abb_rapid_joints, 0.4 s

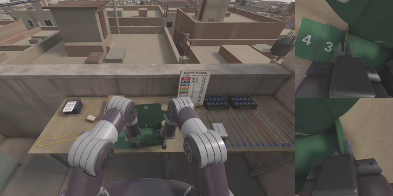R joints -11 48 34 95 8 -30 -1, 504 -116 24, 54 4 -84, 7 -100 0, 14. L joints -21 45 31 98 41 -26 -6, 484 97 44, 50 12 -86, 26 -97 1, 16. Torso joints 780. Base. Camera 20 0 840, 72 -1 -69, -1 -100 0
T_ROB_R: MoveAbsJ [-11.1,47.8,33.5,95.3,7.6,-29.7,-0.9], vmax, fine, tool0;
T_ROB_R: g_MoveTo 13.7;
T_ROB_L: MoveAbsJ [-20.8,44.6,31.2,98.4,41.3,-26.3,-6.2], vmax, fine, tool0;
T_ROB_L: g_MoveTo 16.2;
Set_torso [779.5];
Set_base [0.0,0.0,0.0];

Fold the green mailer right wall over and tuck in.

T_ROB_R: MoveAbsJ [-10.9,49.0,34.4,94.5,7.3,-32.4,-0.7], vmax, fine, tool0;
T_ROB_R: g_MoveTo 9.3;
T_ROB_L: MoveAbsJ [-16.7,37.7,34.2,99.5,25.4,-20.1,0.7], vmax, fine, tool0;
T_ROB_L: g_MoveTo 28.4;
Set_base [0.0,0.1,0.0];
